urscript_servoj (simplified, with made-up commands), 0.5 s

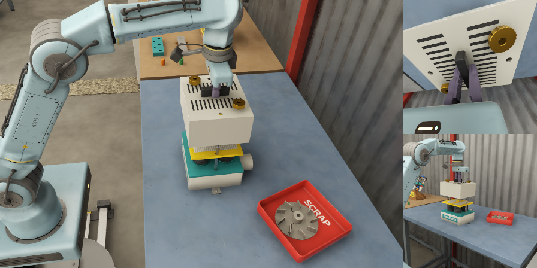R joints 1 24 11 63 -42 114 -30, 579 48 272, 0 0 -100, -1 100 0, 13. Torso joints 393. Base. Camera 437 -581 715, 13 72 -68, 99 -15 3
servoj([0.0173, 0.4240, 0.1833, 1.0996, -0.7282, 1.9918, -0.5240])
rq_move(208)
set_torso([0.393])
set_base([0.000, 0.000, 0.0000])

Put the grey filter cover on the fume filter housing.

servoj([0.0301, 0.4130, 0.1907, 1.2884, -0.6103, 1.7448, -0.3965])
rq_move(255)
